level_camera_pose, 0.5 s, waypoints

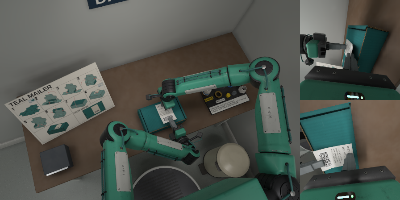R 152 1074 373, -1 100 -1, -37 0 93, 0. L 188 1072 285, -35 34 87, 12 94 -32, 0. Base. Camera 1163, 7 94 34, 100 -8 0
R538769343499600499463500593000 L547768321465534587512594468000 B500500500

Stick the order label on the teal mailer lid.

R538770343499600499463500593000 L547768321465534587512594468010
